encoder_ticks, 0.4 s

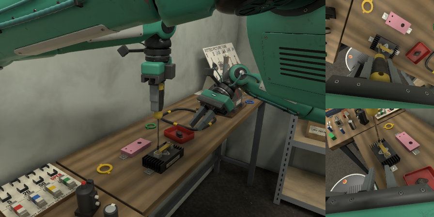R joints 9 21 -39 120 -124 72 -39, 391 31 103, 2 77 -64, 100 -3 -1, 24. L joints 70 47 -84 132 74 -94 122, 404 167 194, 0 1 -100, 61 -79 -1, 31. Torso joints 686. Camera -116 492 414, 78 -51 -35, -55 -83 0
2149,2291,1606,3415,636,2869,1604,24,2848,2582,1095,3550,2890,984,3431,31,686

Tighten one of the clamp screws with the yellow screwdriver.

2150,2291,1606,3413,637,2869,1603,24,2812,2580,1111,3543,2867,975,3767,0,686
